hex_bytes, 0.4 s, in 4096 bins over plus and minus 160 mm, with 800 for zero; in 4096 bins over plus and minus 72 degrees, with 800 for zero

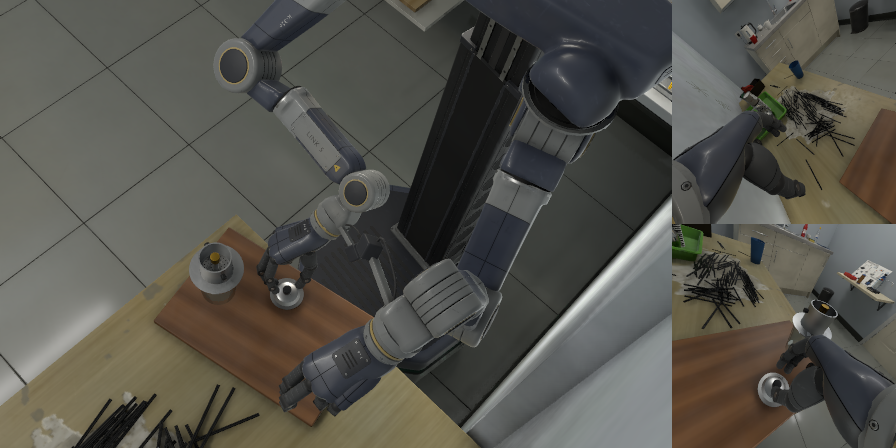R 25 1295 538, -3 95 -31, -99 -7 -12, 28, tips 15 25 124, 24 69 126, 6 68 125, -10 40 66, -22 40 59. L 68 1001 283, -7 100 3, 86 4 50, 84, tips 15 3 124, 24 -96 126, 7 -96 125, -10 -40 65, -21 -39 59. Base. Camera 1363, 8 89 45, 100 -9 0

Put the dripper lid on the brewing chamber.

7B97EB8B6800800800B538008008008008008008008008008008008008008008008008008008008008001E9800800800800800800800800800800800800800800800800800800
